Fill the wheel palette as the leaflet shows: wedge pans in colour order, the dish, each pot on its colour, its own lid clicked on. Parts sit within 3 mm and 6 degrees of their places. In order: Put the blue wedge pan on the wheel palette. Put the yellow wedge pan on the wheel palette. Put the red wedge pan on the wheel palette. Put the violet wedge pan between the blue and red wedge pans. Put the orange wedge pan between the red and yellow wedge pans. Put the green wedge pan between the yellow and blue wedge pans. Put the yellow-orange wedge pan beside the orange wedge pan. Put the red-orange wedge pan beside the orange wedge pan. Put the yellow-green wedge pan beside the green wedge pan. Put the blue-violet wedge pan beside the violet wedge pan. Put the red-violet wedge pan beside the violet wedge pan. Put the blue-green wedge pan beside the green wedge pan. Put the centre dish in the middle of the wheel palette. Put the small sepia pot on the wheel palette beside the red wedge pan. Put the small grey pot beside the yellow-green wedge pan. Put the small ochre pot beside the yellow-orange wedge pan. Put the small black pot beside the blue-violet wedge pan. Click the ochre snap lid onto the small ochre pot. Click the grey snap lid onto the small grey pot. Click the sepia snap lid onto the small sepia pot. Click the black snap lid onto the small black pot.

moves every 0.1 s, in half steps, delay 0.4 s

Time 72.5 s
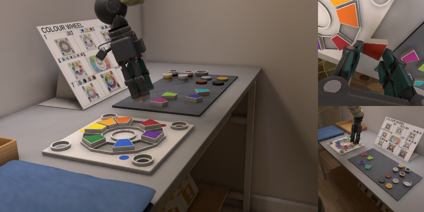C517 R488563483530595493527499596043e569448518

R501516496
R500512497
R498506499
hold
hold
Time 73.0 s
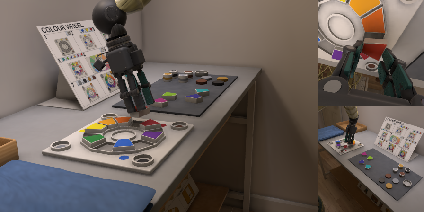C517 R487568471529595488540499592043e565449516

hold
hold
R497502497
R497506497499500502500
R498508499
R500508500
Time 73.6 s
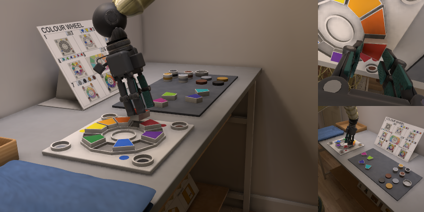C517 R487569471529595488540500592043e565450516

R501508498
R500510497
R500510500
R500510500
R500508500
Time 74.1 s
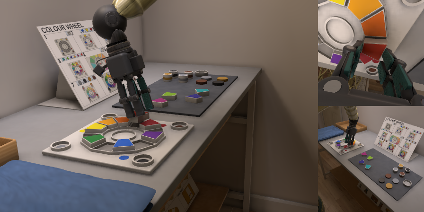C517 R487571471528595487540500592043e564450516

R498508499
R500510500
R500508500
R500502500
hold
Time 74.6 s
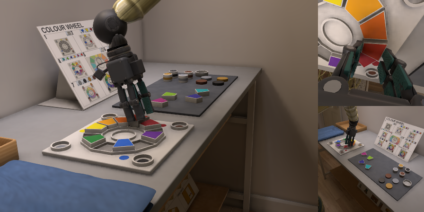C517 R487574471528595487540500592043e563452516

hold
R501500498500500500515
hold
hold
hold
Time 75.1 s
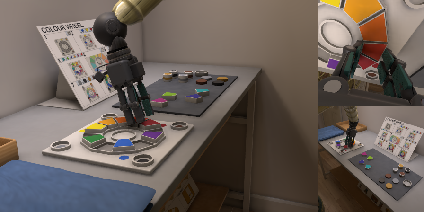C517 R487575471528595487540500592043e562452516

R500490500
R500474500501500498500e509492502
R504464511501504498500
R512468533500512500500
R520476555500526500500
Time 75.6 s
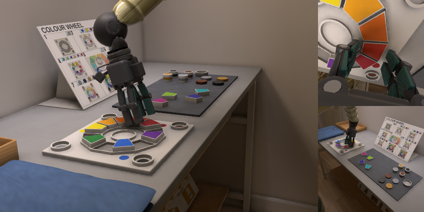C517 R487574471528595487540500592058e563452516

R527482571500544500500e564492535
R530490577500556500500e571498540
R529494578500560500500e572496536
R529496578500560500500e570496532
R527498577500560500500e570496529
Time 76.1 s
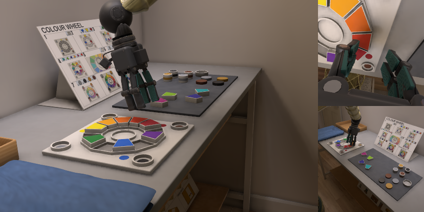C517 R491567482525595482558500582058e574448521

R529500578500560500500e566496526
R528500580500560500500e566494521
R528500580501560498500e563496518
R528500580501560498500
R529502578500560500500
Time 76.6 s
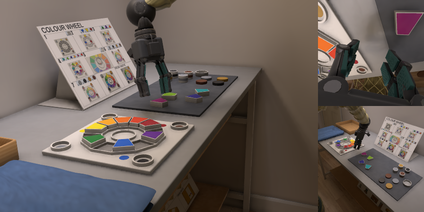C517 R499566504511595471593500537058e594447530

R528504580500558500500
R525506570501548498500e543498507
R520508558503530500500
R514514540502516501500
R506520518
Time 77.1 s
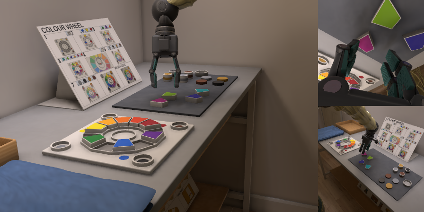C517 R506567524496595468599500486058e607446533

R502518504
R498508499501500498500
hold
hold
hold
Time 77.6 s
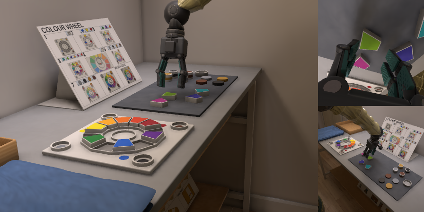C517 R510571535489595470594500466058e614448536

R494504501
R492508501
R492514501
R494516501502500501500
R497514500
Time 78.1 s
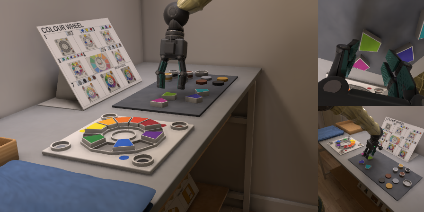C517 R510571535489595471594500465058e613448535

R498510499
R498506499
hold
hold
hold
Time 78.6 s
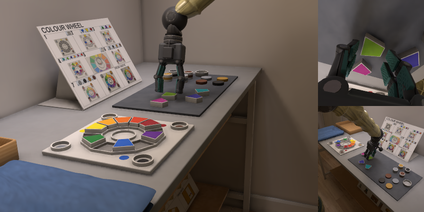C517 R508575536489595471594500466058e610450536

R501498498500500500478
hold
hold
hold
R498500499
hold
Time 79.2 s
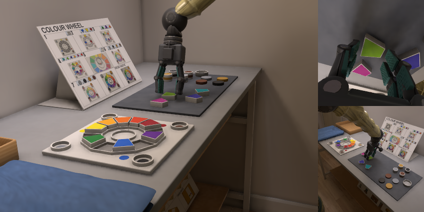C517 R508576536489595471594500466043e610450536

R498488499500500500490
R500468497e513490497
R491450482500498500500e508480491
R477444458500496500500e492470481
R461454431501492498500e469470475
R447466407500486497500e448474472
R438480392498482499500e432480470
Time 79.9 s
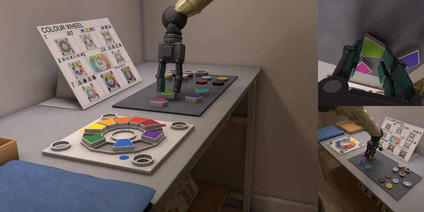C517 R508573536489595471594500465043e612449536

R437492388499480502500e426486467
R438498387499480502500e423494468
R438498387499482502500e420496465
R437500388500482500500e418498461
R435500387500480500500e418502458
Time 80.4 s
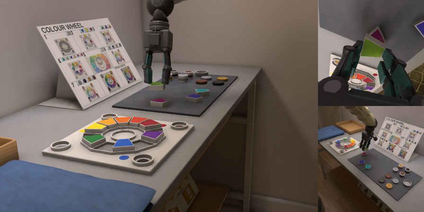C517 R495562513493595470597500477043e597440526

R437500388499482502500e419506457
R438500389499482502500e420506452
R438502392499482502500e421510451
R442508398499484502500e424514451
R449512411499486502500e433516455
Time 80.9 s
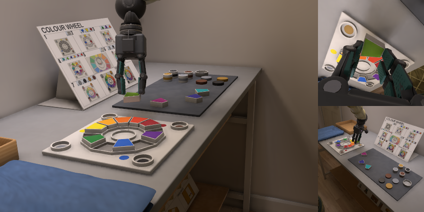C517 R477562482499595470600499496043e574440515

R459516427499490502500e444518464
R473520452e461516475
R486524476e476516488
R495522493e487514497
R498516499500500500500e493510502
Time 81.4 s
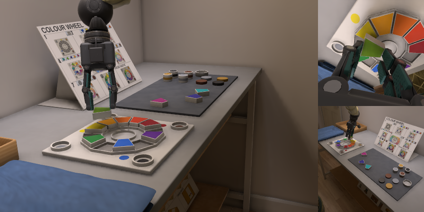C517 R463563456504595469600499510043e557442504

R500508500
hold
hold
hold
hold
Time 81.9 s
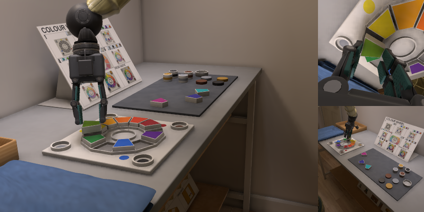C517 R459569449504595469599500512043e550446500

hold
R497502503
R496504505502500501500
R496506502
R498506499
R500508500
R500510500
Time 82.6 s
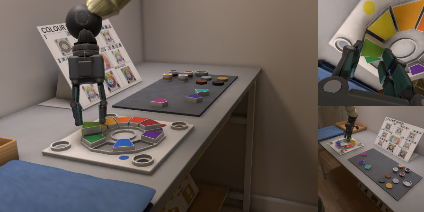C517 R458570450504595469599500512043e550447500

R500510500
R500508500
R500508500
R500510500
R501510498
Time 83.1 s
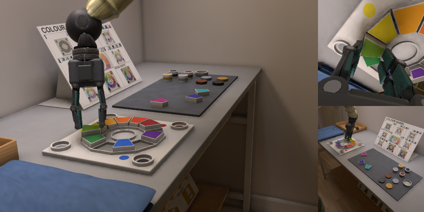C517 R458572450503595470599500512043e549448500

R500510500
hold
hold
hold
hold
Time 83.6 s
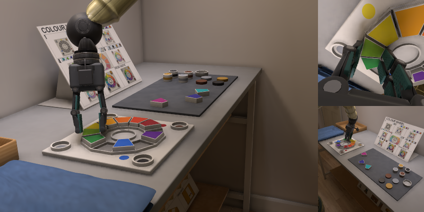C517 R458575450503595470599500512043e548449500

R500502500500500500515
hold
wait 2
R501488498
R501472498
R510464510500502500500
